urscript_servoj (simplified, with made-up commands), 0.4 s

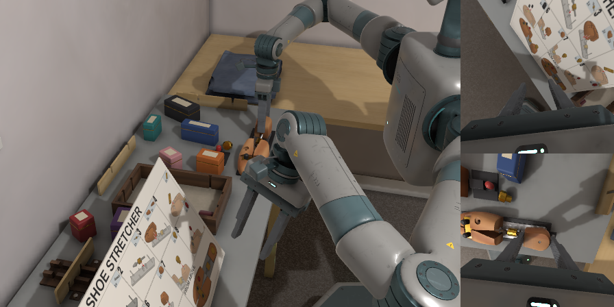R joints 90 78 -101 133 -97 81 70, 412 -390 53, 0 3 -100, -26 -96 -3, 69. L joints 85 62 -69 135 82 -100 121, 502 312 191, 30 5 -95, 75 -63 20, 60. Torso joints 673. Base. Camera 582 1069 905, -4 -83 -55, -100 3 2
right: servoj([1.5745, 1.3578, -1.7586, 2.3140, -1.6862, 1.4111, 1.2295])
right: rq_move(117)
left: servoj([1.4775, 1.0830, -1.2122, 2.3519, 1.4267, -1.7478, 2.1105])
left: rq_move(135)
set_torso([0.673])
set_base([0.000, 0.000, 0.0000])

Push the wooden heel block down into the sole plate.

right: servoj([1.5521, 1.3550, -1.7680, 2.3099, -1.7114, 1.3931, 1.2322])
right: rq_move(137)
set_base([0.000, 0.000, 0.0002])
